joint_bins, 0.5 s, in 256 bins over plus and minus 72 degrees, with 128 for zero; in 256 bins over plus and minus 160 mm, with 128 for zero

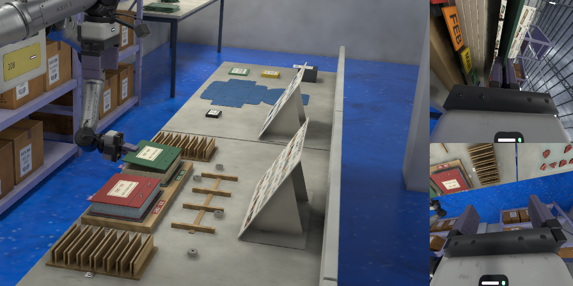R joints 106 60 -82 119 108 -105 62, 420 -280 540, 0 0 -100, 0 -100 0, 94. L joints 9 68 -91 104 -82 -79 54, 276 403 93, 100 -1 -10, 10 1 100, 4. Torso joints 499. Base. Camera 921 -1575 862, -17 93 -33, 98 20 6

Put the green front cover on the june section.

128 128 128 128 128 128 128 255 127 126 128 124 128 128 129 0 128 128 128 128
